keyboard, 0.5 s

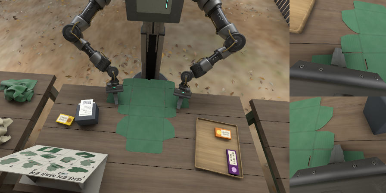R -185 874 507, 8 69 -72, -99 -1 -12, 0. L 236 874 475, -20 69 -70, -96 1 28, 0. Base. Camera 1690, 1 84 54, 100 -1 0

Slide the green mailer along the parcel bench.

R> d1 w12 L> d2 w12
